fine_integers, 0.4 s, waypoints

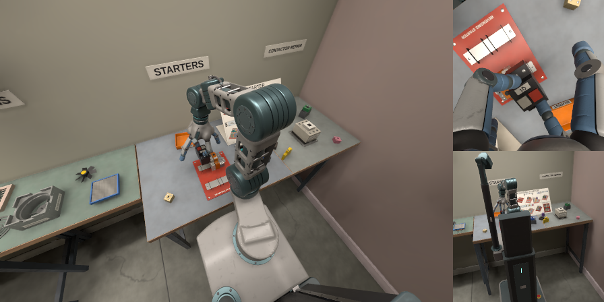R 466 59 157, -4 13 -99, 97 26 0, 39, tips 0 -29 156, 97 0 156, 0 29 157, -98 0 155. Base. Camera 10 133 697, 58 -25 -78, -40 -92 0
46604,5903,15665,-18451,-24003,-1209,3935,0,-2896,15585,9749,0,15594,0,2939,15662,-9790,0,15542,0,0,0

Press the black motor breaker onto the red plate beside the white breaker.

46604,5903,14265,-18638,-23850,-1251,2485,0,-238,14214,9710,0,15612,0,-876,13317,-9798,0,15535,-1,0,2
